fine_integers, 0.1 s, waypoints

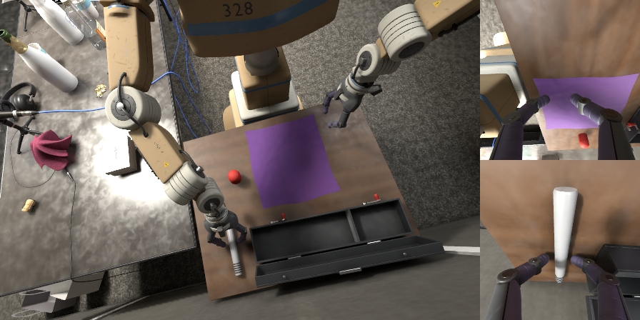R 603 -238 21, 47 0 -88, -2 100 0, 34, tips 0 -26 146, 0 25 146. L 312 140 98, 1 -26 -96, 100 0 1, 32, tips 0 25 146, 0 -24 147. Base. Camera 629 -106 797, -33 -6 -94, 20 97 -14
60307,-23805,2093,-220,26569,8,3427,0,-2570,14600,0,2516,14640,31242,14029,9787,20791,20733,-2721,3240,0,2479,14609,0,-2421,14677,0,0,0

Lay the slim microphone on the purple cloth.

60302,-23730,1420,-232,26550,12,1848,0,-1385,14590,0,1378,14613,31258,13972,9818,20876,20671,-2720,3219,0,2473,14633,0,-2448,14702,58,-74,-2
